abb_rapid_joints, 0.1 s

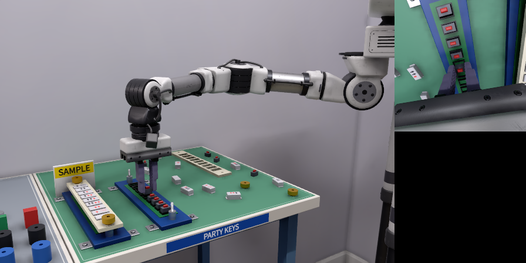R joints -13 96 -95 66 -82 87 -66, 688 459 862, 0 0 -100, 58 81 0, 19. Torso joints 582. Base. Camera 239 1177 1186, 39 -89 -22, -92 -40 -1
MoveAbsJ [-12.6,95.8,-95.2,66.2,-82.3,87.5,-66.0], vmax, fine, tool0;
g_MoveTo 18.9;
Set_torso [581.5];
Set_base [0.0,0.0,0.0];

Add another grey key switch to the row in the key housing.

MoveAbsJ [-12.4,95.7,-95.3,66.5,-82.4,87.3,-65.8], vmax, fine, tool0;
g_MoveTo 11.0;
Set_base [0.0,-0.2,0.0];
